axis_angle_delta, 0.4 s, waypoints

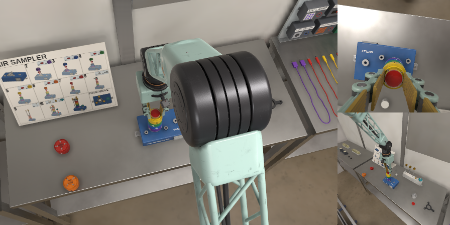R 811 11 1051, 0 0 -100, 0 100 0, 40. Base. Camera 318 148 2151, 39 -15 -91, -25 -97 5

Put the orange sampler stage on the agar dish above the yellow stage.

position: 0.0 0.0 0.8; gripper: 4.8
base: 0.0 0.0 0.0
